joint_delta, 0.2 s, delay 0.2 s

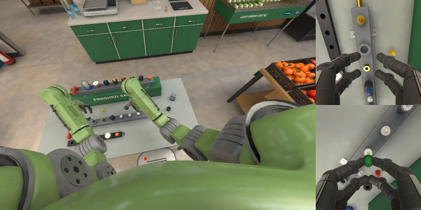R joints -35 17 11 87 114 156 108, 454 65 948, 0 0 -100, 76 65 0, 9, tips 18 -12 146, 18 13 146, -18 6 144, -18 -6 144. L joints 30 -8 57 63 121 146 -96, 452 411 971, 1 0 -100, 99 -12 1, 28, tips 18 22 147, 18 -22 146, -18 -22 146, -18 21 146. Torso joints 804. Base. Head -10 62. Camera 97 -9 1632, 46 -9 -88, -18 -98 0

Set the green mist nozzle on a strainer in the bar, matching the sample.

R500502490503512486512491t500509496i500486494m500491496r500509496 Lt500500500i500499500m500499500r500500500 B500500500 E500500
